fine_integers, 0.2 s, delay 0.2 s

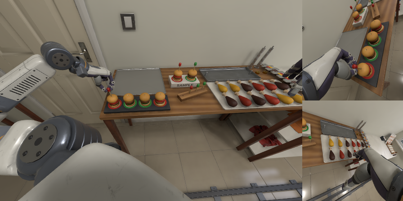R 613 -147 264, 0 0 -100, 100 0 0, 96, tips 15 -12 123, 21 106 124, 4 106 125, -13 107 122, -28 104 102. L 296 465 134, 0 0 -100, -100 7 0, 8, tips 15 -34 124, 24 -59 125, 6 -55 125, -10 -42 58, -22 -41 52. Base. Head 38 47. Camera 113 49 474, 54 42 -73, 61 -79 0
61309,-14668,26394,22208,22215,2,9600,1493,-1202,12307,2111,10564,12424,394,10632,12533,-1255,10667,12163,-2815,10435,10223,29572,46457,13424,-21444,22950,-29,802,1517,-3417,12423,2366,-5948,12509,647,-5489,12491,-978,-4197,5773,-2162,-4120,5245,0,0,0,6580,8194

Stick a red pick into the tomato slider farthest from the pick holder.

61318,-14669,26392,22208,22216,2,9600,1492,-1200,12307,2112,10562,12425,393,10631,12533,-1256,10666,12164,-2815,10434,10224,29572,46456,13525,-21455,22936,-9,1022,1514,-3205,12424,2376,-6162,12507,649,-5701,12504,-987,-4177,5778,-2131,-4122,5240,2,-3,1,6580,8194
